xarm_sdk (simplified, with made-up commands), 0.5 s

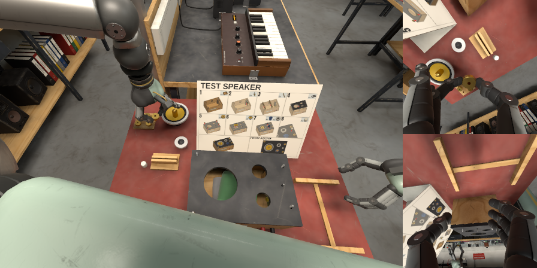R 363 -370 964, -6 57 -82, -99 -11 0, 70, tips 0 -45 145, 23 44 147, 0 43 147, -23 43 147. L 440 250 1008, 0 1 -100, -86 50 0, 20, tips 0 19 144, 23 -85 143, 0 -19 146, -23 -77 145. Base. Camera 121 15 1474, 52 12 -85, 23 -97 0
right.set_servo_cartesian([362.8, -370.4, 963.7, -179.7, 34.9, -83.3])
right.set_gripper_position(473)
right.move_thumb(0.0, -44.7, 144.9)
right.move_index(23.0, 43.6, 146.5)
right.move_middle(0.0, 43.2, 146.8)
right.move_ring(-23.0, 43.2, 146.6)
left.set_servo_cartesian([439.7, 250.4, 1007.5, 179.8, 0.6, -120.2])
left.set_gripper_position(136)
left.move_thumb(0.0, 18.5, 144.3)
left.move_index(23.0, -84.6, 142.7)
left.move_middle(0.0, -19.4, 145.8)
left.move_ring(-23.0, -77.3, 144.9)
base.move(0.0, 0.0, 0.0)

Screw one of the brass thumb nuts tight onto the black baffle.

right.set_servo_cartesian([362.8, -370.3, 963.6, -179.7, 34.8, -83.3])
right.set_gripper_position(478)
right.move_thumb(0.0, -44.6, 145.4)
right.move_index(23.0, 43.2, 146.5)
right.move_middle(0.0, 43.3, 146.8)
right.move_ring(-23.0, 43.7, 146.6)
left.set_servo_cartesian([397.9, 168.8, 1009.0, 179.8, 0.2, -124.1])
left.set_gripper_position(36)
left.move_thumb(0.0, -1.2, 135.6)
left.move_index(23.0, -89.4, 139.4)
left.move_middle(0.0, 10.8, 131.5)
base.move(-0.1, 0.0, 0.0)
